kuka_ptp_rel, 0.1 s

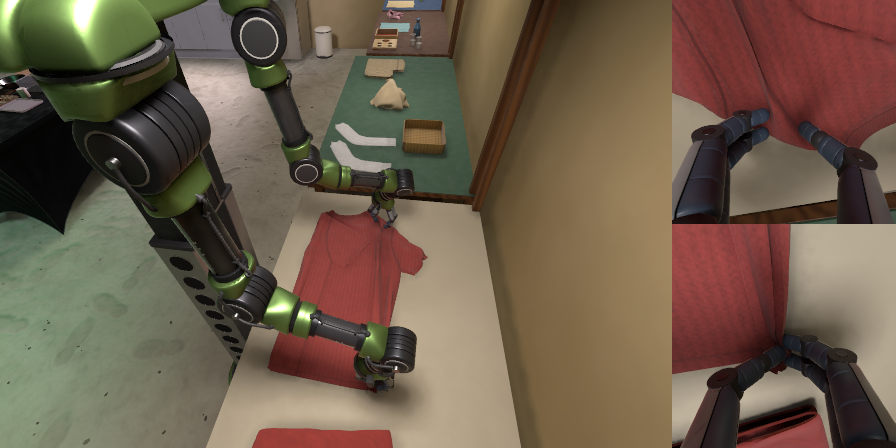R joints 5 1 78 -2 -110 -5, 417 -253 828, 16 0 -99, 99 -1 16, 0, tips 0 -6 142, 12 7 145, -12 7 144. L joints 18 3 72 -25 -106 -40, 383 360 818, 1 -1 -100, -92 38 -2, 31, tips 0 24 145, 12 -24 147, -12 -23 146. Torso joints 793. Base. Camera 399 -549 1748, -15 68 -72, 98 17 -5

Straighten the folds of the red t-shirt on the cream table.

L: GRIP(33.0)
L: SET_index({index_x 0.0, index_y 1.1, index_z -0.2})
